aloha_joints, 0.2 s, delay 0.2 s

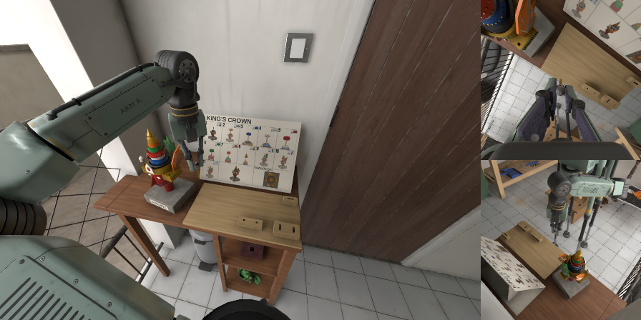R joints -80 112 68 102 -117 -105 -55, 626 172 254, -1 0 -100, 42 -91 0, 14. Torso joints 606. Camera 242 7 568, 79 7 -61, 8 -100 0
[-1.397, 1.952, 1.185, 1.785, -2.048, -1.841, -0.957, 0.12, 0.606]

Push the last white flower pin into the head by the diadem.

[-1.405, 1.964, 1.207, 1.630, -2.000, -1.885, -0.883, 0.06, 0.606]
